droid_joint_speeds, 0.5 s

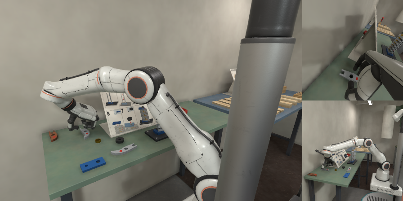R joints -33 35 71 -67 94 105, 716 237 33, 32 9 -94, 10 -99 -6, 26, tips 23 34 154, 24 99 156, 9 62 106, -14 57 93, -31 55 84. Torso joints 275. Base. Camera -156 380 451, 79 -53 -30, -55 -84 2

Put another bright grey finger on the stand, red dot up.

[0.03, 0.05, 0.11, 0.04, -0.19, 0.16, 0.81, 0.000, 0.000, 0.000, 0.000, 0.000, 0.000, 0.000, 0.000, 0.000, 0.000, 0.000, 0.000, 0.000, 0.000, 0.000, 0.000, 0.000, 0.000, 0.000]
